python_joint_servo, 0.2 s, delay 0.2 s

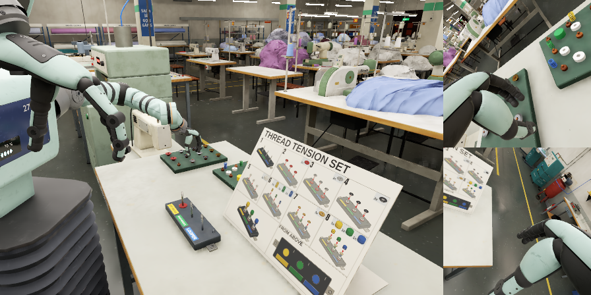R joints 105 95 -65 111 -117 98 -166, 467 -309 1225, 0 0 -100, 100 0 0, 81, tips 13 -10 103, 18 89 104, 3 90 105. L joints 6 80 -12 124 71 -110 134, 388 469 897, 1 3 -100, -50 -86 -3, 34, tips 13 -16 105, 20 -62 105, 6 -62 105. Torso joints 253. Base. Camera 664 -575 1336, -14 92 -37, 99 15 -1
right.servo_j([1.837, 1.649, -1.136, 1.940, -2.036, 1.711, -2.901])
right.gripper.move(0.081)
right.move_thumb(0.013, -0.010, 0.103)
right.move_index(0.018, 0.089, 0.104)
right.move_middle(0.003, 0.090, 0.105)
left.servo_j([0.097, 1.388, -0.215, 2.159, 1.235, -1.926, 2.343])
left.gripper.move(0.034)
left.move_thumb(0.013, -0.016, 0.105)
left.move_index(0.020, -0.062, 0.105)
left.move_middle(0.006, -0.062, 0.105)
torso.move(0.253)
base.move(0.000, 0.000, 0.000)

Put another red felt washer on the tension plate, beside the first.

right.servo_j([1.828, 1.648, -1.139, 1.944, -2.037, 1.701, -2.893])
left.servo_j([-0.420, 1.505, 0.106, 2.182, 1.176, -1.734, 2.449])
left.move_index(0.020, -0.063, 0.105)
torso.move(0.256)
